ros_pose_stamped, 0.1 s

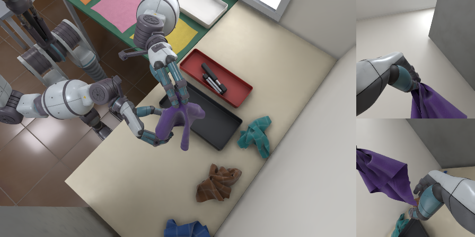R 583 25 226, 74 62 -26, 64 -77 0, 50, tips 21 23 153, 30 93 155, 6 94 155. L 615 40 461, 84 -40 -37, -34 15 -93, 0, tips 20 -48 154, 31 -63 155, 6 -62 155. Base. Camera 784 -166 1047, -21 27 -94, 78 63 0
right_pose: {position: {x: 0.5835, y: 0.0251, z: 0.2262}, orientation: {x: -0.748, y: -0.271, z: -0.569, w: 0.209}}
right_gripper: {position: 0.0503}
right_thumb: {thumb_x: 0.0215, thumb_y: 0.0227, thumb_z: 0.1529}
right_index: {index_x: 0.0298, index_y: 0.0932, index_z: 0.1546}
right_middle: {middle_x: 0.0057, middle_y: 0.0937, middle_z: 0.1546}
left_pose: {position: {x: 0.6152, y: 0.0404, z: 0.4613}, orientation: {x: -0.446, y: 0.698, z: -0.476, w: 0.297}}
left_gripper: {position: 0.0000}
left_thumb: {thumb_x: 0.0200, thumb_y: -0.0479, thumb_z: 0.1543}
left_index: {index_x: 0.0313, index_y: -0.0632, index_z: 0.1551}
left_middle: {middle_x: 0.0056, middle_y: -0.0618, middle_z: 0.1549}
base: {forward: 0.0000, left: 0.0000, turn_left: 0.000}

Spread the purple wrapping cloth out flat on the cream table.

right_pose: {position: {x: 0.5894, y: 0.0294, z: 0.2262}, orientation: {x: -0.747, y: -0.271, z: -0.570, w: 0.209}}
right_gripper: {position: 0.0496}
right_thumb: {thumb_x: 0.0216, thumb_y: 0.0228, thumb_z: 0.1526}
right_index: {index_x: 0.0298, index_y: 0.0930, index_z: 0.1553}
right_middle: {middle_x: 0.0057, middle_y: 0.0925, middle_z: 0.1546}
left_pose: {position: {x: 0.6151, y: 0.0405, z: 0.4632}, orientation: {x: -0.445, y: 0.698, z: -0.477, w: 0.298}}
left_gripper: {position: 0.0003}
left_thumb: {thumb_x: 0.0233, thumb_y: -0.0698, thumb_z: 0.1469}
left_index: {index_x: 0.0292, index_y: -0.0492, index_z: 0.1497}
left_middle: {middle_x: 0.0063, middle_y: -0.0555, middle_z: 0.1517}
base: {forward: 0.0000, left: 0.0001, turn_left: 0.000}
